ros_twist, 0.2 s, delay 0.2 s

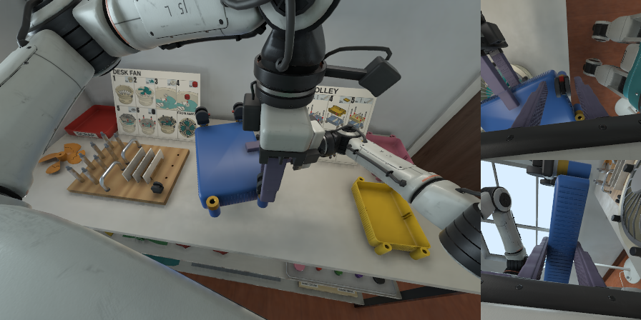R 436 128 275, -58 82 0, 1 1 -100, 44. L 340 61 330, 0 0 -100, -95 -31 0, 52. Base. Head 23 48. Camera 143 31 599, 62 26 -74, 39 -92 0

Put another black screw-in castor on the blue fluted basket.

right_twist: {linear: {x: 0.015, y: -0.025, z: 0.002}, angular: {x: 0.00, y: -0.01, z: -0.26}}
right_gripper: {position: 0.035}
left_twist: {linear: {x: 0.003, y: -0.001, z: -0.011}, angular: {x: 0.00, y: 0.00, z: 2.00}}
left_gripper: {position: 0.052}
cmd_vel: {linear: {x: 0.000, y: 0.000}, angular: {z: 0.00}}
head: {pan: 0.00, tilt: 0.00}
